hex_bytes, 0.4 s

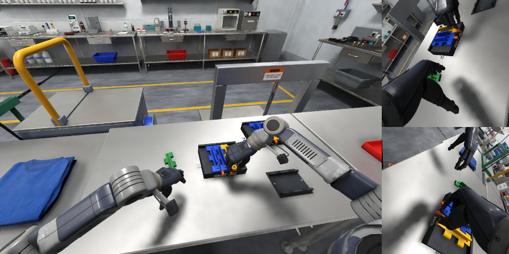R 182 536 367, -2 100 7, -98 0 -21, 9, tips 20 28 124, 20 61 124, 6 44 74, -10 40 66, -22 39 60. L -64 525 257, 0 100 -1, -56 0 -83, 96, tips 15 12 123, 21 -106 124, 4 -106 125, -13 -107 122, -28 -104 102. Base. Camera 620, 0 64 76, 100 0 0

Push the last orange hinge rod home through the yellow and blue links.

A9560F5C9800800800E577E57FF8007DC819804800800800800800800800800800800800800800800800000800800800800800800800800800800800800800800800800800800
